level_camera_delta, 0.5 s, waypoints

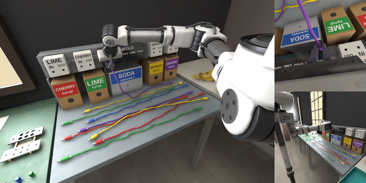R -168 249 672, -26 77 58, -91 0 -41, 14. Base. Camera 499, -3 54 84, 100 5 0

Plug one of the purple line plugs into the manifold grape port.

R502488516500500500486 B500500500
